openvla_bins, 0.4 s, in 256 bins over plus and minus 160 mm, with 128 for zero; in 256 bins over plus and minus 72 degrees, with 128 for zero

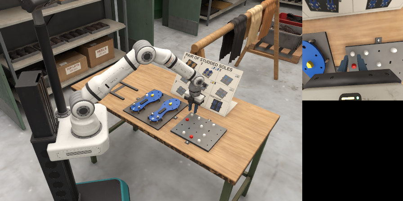R 255 59 1567, 0 80 60, 76 38 -52, 27. Base. Camera 1022, 0 -80 -59

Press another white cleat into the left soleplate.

127 132 131 128 128 128 63 128 128 128
